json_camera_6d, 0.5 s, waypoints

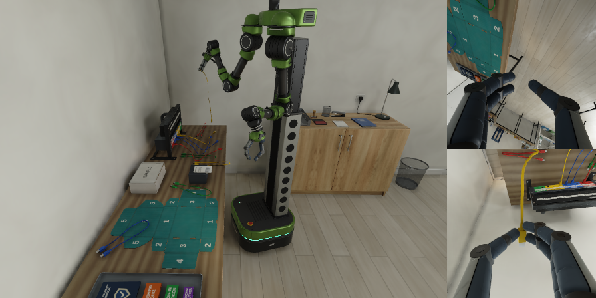R -191 -681 2086, -49 76 42, -3 47 -88, 6, tips 0 -11 145, 12 11 147, -12 13 147. L 157 45 1324, -23 97 4, 93 21 30, 22, tips 0 20 146, 12 -19 147, -12 -19 147. Base. Camera 1706, -1 -89 -46
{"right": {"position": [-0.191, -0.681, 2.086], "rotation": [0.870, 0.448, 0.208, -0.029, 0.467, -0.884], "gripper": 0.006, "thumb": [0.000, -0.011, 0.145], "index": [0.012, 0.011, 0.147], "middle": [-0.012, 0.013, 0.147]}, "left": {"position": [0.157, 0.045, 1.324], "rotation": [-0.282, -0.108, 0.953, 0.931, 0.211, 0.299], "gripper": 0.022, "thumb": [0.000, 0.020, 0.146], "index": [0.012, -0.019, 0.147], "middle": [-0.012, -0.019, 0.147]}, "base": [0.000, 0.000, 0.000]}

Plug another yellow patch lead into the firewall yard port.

{"right": {"position": [-0.191, -0.681, 2.086], "rotation": [0.870, 0.450, 0.200, -0.035, 0.461, -0.887], "gripper": 0.000, "thumb": [0.000, 0.005, 0.138], "index": [0.012, -0.002, 0.142], "middle": [-0.012, -0.001, 0.142]}, "left": {"position": [0.156, 0.046, 1.324], "rotation": [-0.282, -0.109, 0.953, 0.930, 0.212, 0.300], "gripper": 0.022, "thumb": [0.000, 0.020, 0.146], "index": [0.012, -0.019, 0.147], "middle": [-0.012, -0.019, 0.147]}, "base": [0.000, 0.000, 0.000]}
